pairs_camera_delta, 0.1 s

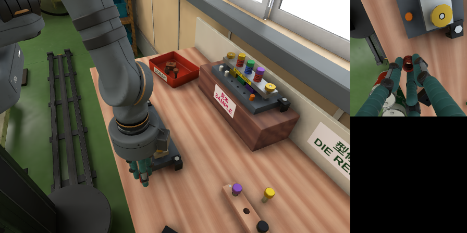R -83 156 572, 0 72 70, 66 -52 54, 22. Base. Camera 580, 1 -71 -70

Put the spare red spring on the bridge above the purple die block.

position x=+4 y=-42 z=+10 rotation rx=+0.2 ry=-17.7 rz=-16.9 grip=-5 | base forward=+0 left=+0 turn_left=+0.0
